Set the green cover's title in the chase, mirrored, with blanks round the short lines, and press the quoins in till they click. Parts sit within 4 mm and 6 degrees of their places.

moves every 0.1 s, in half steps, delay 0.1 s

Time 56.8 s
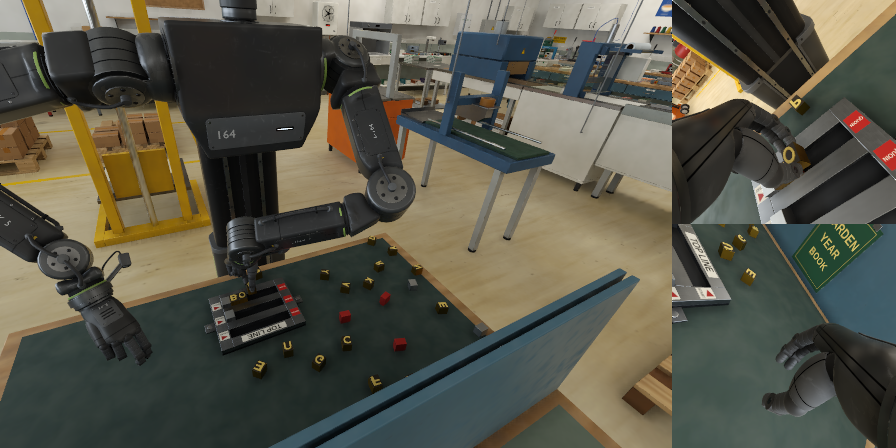C533 R412639344500600500581500441037t512514604i520564605m505565605r492534555l482533550e343540366 L455641394505599490545488411019t512479605i520448606m505446605r492465547l482465543e530575390

hold
hold
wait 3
L502498503
R502498503 L505498504
hold
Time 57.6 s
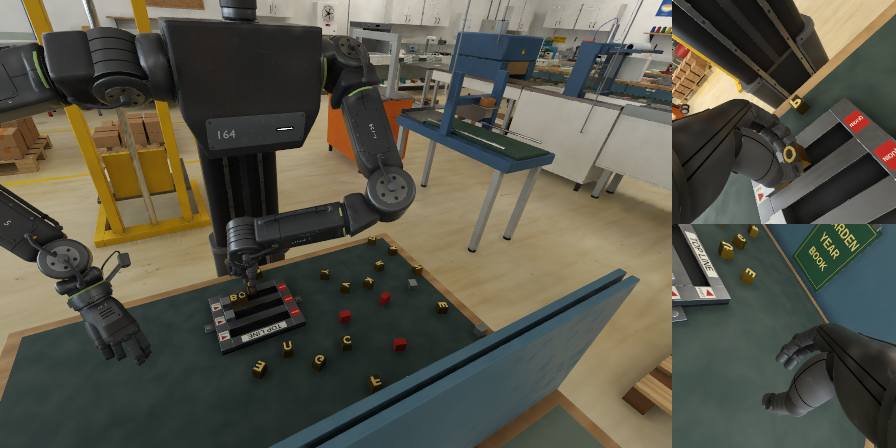C533 R412638344500600500581500441037t512514604i520564605m505565605r492534555l482533550e343540366 L455641394505599490545488412019t514478604i521447606m505446605r492464547l482465543e530575390

hold
R502498503
Lt501484496m499507497
hold
hold
L498504504498498501500
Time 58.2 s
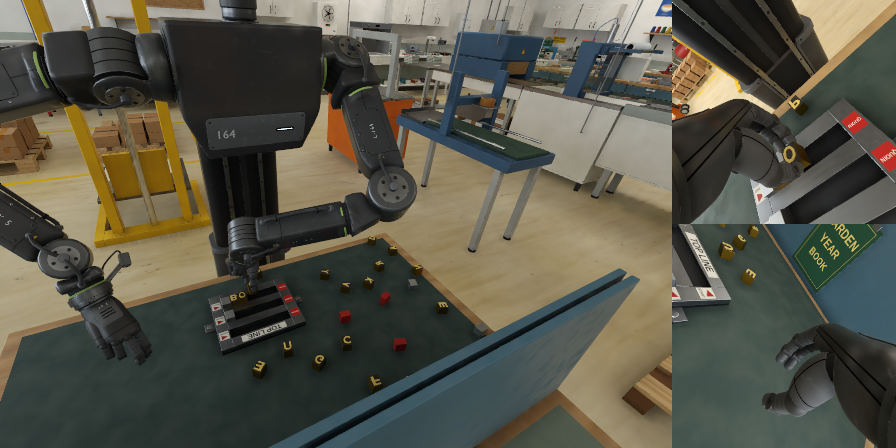C533 R412638345500600500581500441037t512514604i520564605m505565605r492534555l482533550e343540366 L456641394505599490545488412019t513478605i521447606m505446605r492464547l482465543e531575390

L496508505499496503500
L498516504
L499520503501496502500
L499520503
L499516503
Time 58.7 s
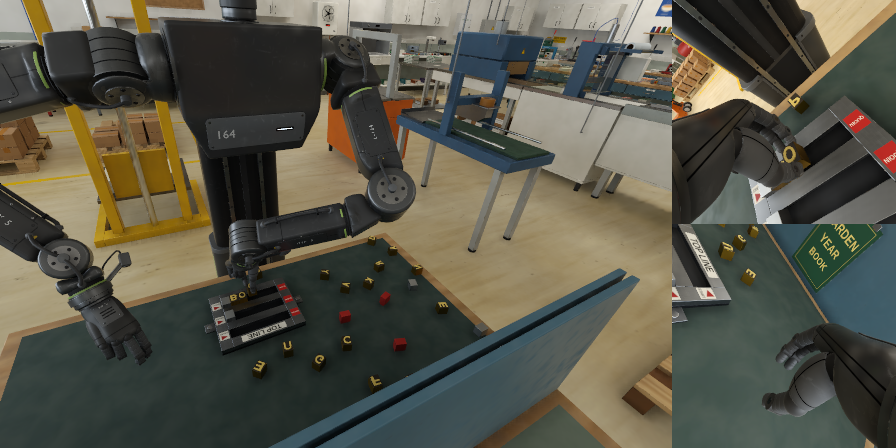C533 R412638345500600500581500441037t512514604i520564605m505565605r492534555l482533550e343540366 L455644394504599490547489412019t513478605i521447606m505446605r492464547l482465543e530576392

L499510506
L499506506
L500506504505500504500
L500506500511500507500
L502508496515500509500
